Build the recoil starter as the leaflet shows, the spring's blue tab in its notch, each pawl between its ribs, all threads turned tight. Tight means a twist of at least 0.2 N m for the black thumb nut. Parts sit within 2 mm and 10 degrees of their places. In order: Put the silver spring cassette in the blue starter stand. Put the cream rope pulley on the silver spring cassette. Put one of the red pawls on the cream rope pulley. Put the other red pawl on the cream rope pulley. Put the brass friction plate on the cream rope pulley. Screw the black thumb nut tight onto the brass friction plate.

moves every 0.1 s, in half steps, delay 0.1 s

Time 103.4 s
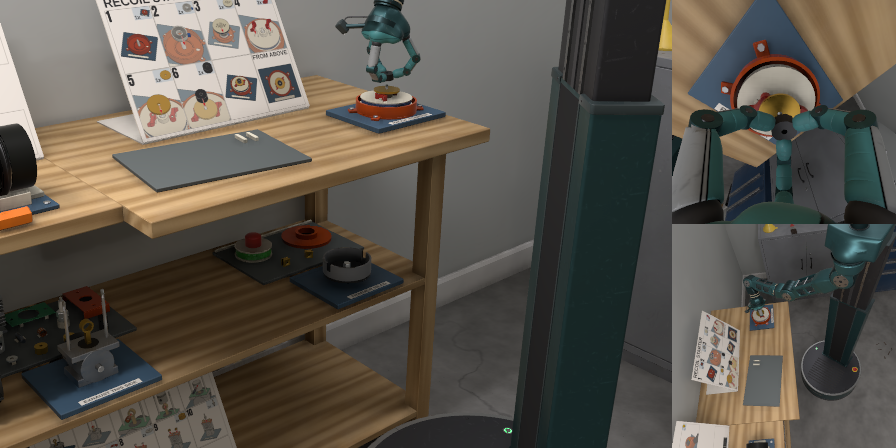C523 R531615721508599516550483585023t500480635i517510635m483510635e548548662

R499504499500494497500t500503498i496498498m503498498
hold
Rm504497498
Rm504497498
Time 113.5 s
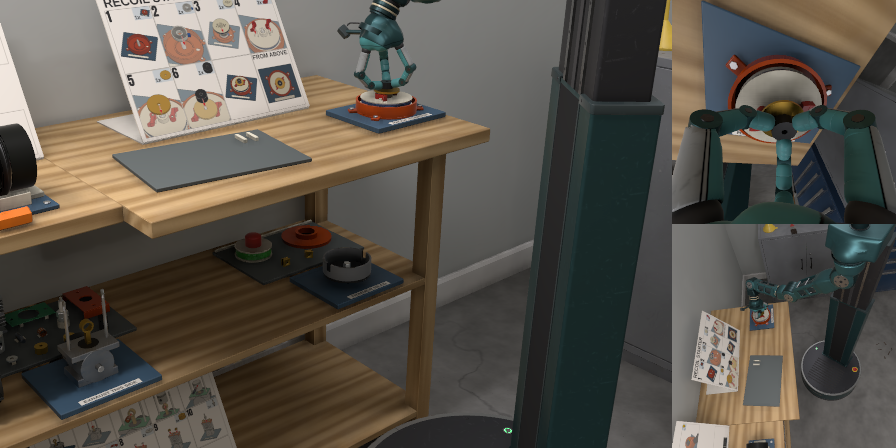C523 R531619721516598506590482539023t500480636i517510636m483510636e549550661

R501500501503618500500i491493494m510492493
R501500501501618499500i491493493m510492492
R501500501500618500500i491493493m510492492
R501500501500618500500i491493493m510492492
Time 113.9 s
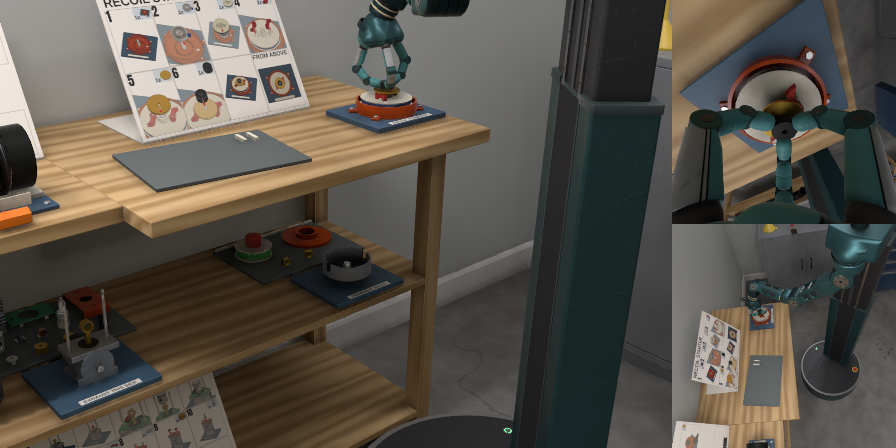C523 R531619721516598492589482458023t500480636i517510636m483510636e550557653

R500498500501610499500i491493494m510492493
R500498500501570499500i491493494m510492493
R500498500500528500500i491493493m510492492
Rt500507496i493494495m508493494
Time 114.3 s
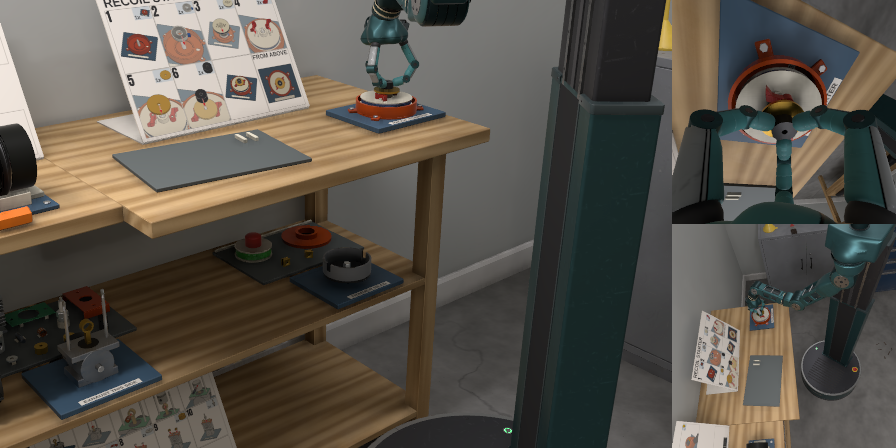C523 R531619720508599485547483413023t500480636i517510636m483510636e549560649

Ri492493494m509492493
Rt500506497i493494495m507494495
R500498500500498500500t500502499i497498499m503498499
R500498500500492500500t500499500i501500500m499500500
R500500500499476499500t500498500
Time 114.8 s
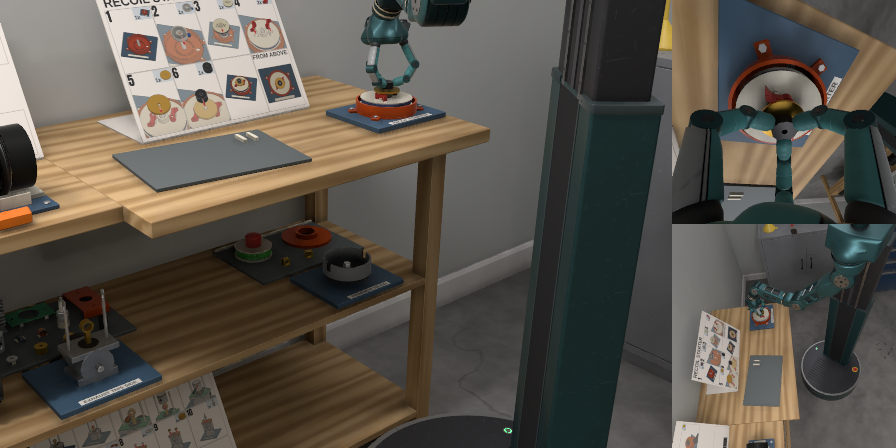C523 R531619720508599486547483414023t500480636i517510636m483510636e549561649

R500500500499454499500i501501499m499501499
R500500500499422499500t500497499i502501499m498501499
R500500500499396501500t500497500m498501500
R500500500499384501500t500498500i502501500m498501500
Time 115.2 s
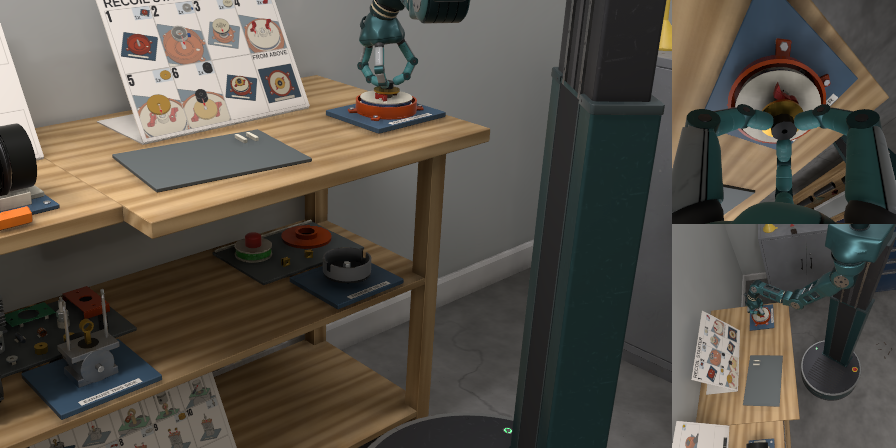C523 R531618721515598490578482440028t500477636i519511636m481511636e549559651

R500500500500382500500
R500500500500382500500
R500500500499382501500
R500500500499382501500
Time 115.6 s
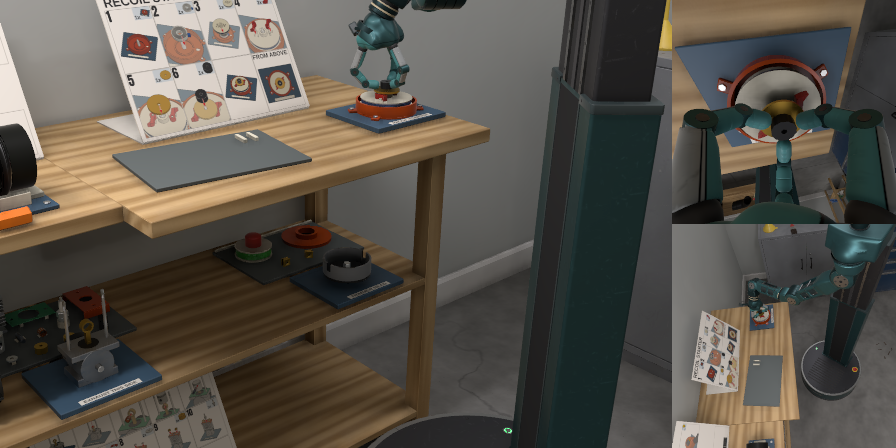C523 R531619721517598504596482520031t500475636i521512636m479512636e550554656

R501500501500382500500t500500501
R499500501500380500500
R499498501500382500500m499500500
R499498499500382500500
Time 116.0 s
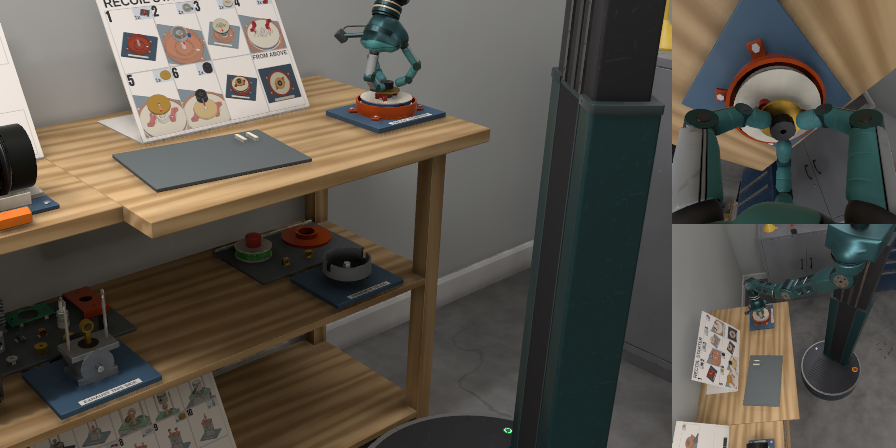C523 R531619721509598515548482586032t500475637i521512636m479512636e547546663

R499500499500382500500
R499500499500382500500
R497498500500382500500
R499500499499380499500
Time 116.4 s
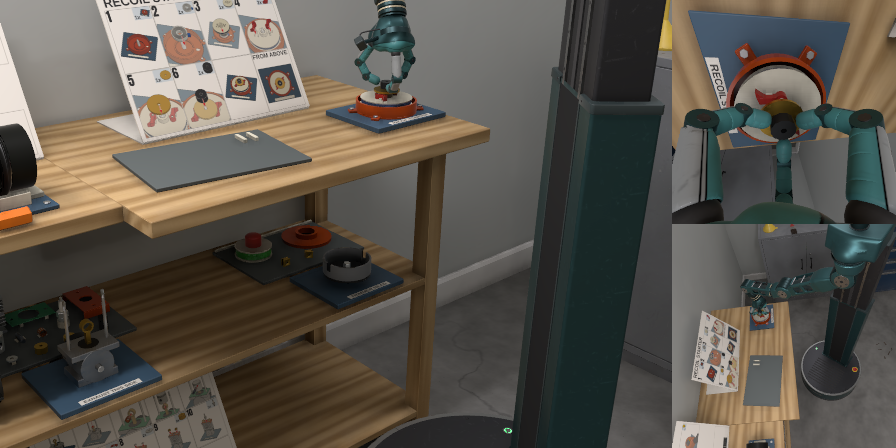C523 R531619721494598517468482593032t500475637i521512636m479512636e544541666

R500500500499380499500
R499500499500382500500
R499500499500382500500
R500500497501382499500
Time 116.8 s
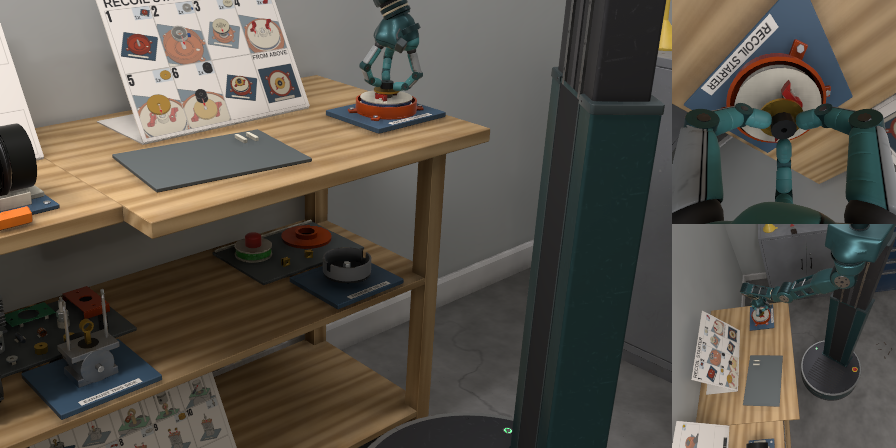C523 R530619721483598506409482537032t500475637i521512636m479512636e542545663

R500500500501382499500
R501500499500382500500
R500500500500380500500
R501500499500380500500
